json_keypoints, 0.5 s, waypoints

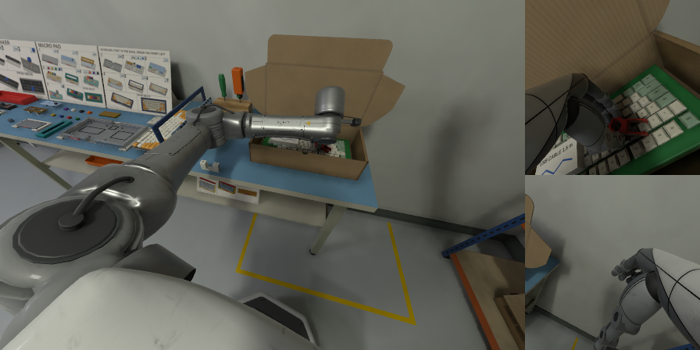R 727 -332 406, 17 4 -98, 96 20 17, 104, tips 9 -10 133, 25 112 135, 6 113 135, -11 113 131. L 727 86 55, 0 0 -100, -98 -21 0, 20, tips 15 -29 134, 25 -67 136, 7 -65 135, -11 -60 132. Base. Camera 127 34 482, 60 30 -74, 45 -89 0
{"right": {"points": [706.7, -336.8, 524.3, 667.4, -344.8, 395.4, 786.7, -320.0, 416.8], "thumb": [8.8, -9.7, 133.1], "index": [24.8, 111.8, 135.0], "middle": [6.5, 112.6, 135.3], "ring": [-11.4, 113.0, 131.3]}, "left": {"points": [727.2, 86.1, 175.1, 707.4, 82.1, 55.0, 746.9, 90.5, 55.1], "thumb": [15.1, -29.4, 134.4], "index": [25.4, -66.9, 135.7], "middle": [6.6, -65.0, 135.5], "ring": [-11.4, -59.7, 131.6]}, "base": [0.0, 0.0, 0.000]}

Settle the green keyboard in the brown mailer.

{"right": {"points": [725.9, -260.0, 524.0, 699.7, -265.5, 397.5, 792.8, -246.1, 414.2], "thumb": [11.5, 4.3, 133.9], "index": [24.7, 97.4, 135.8], "middle": [6.4, 93.5, 135.3], "ring": [-11.3, 94.7, 131.3]}, "left": {"points": [727.2, 86.2, 174.8, 705.4, 81.8, 54.7, 749.1, 91.1, 54.8], "thumb": [14.8, -26.7, 134.6], "index": [25.5, -69.3, 135.9], "middle": [6.6, -67.4, 135.7], "ring": [-11.4, -61.7, 131.6]}}
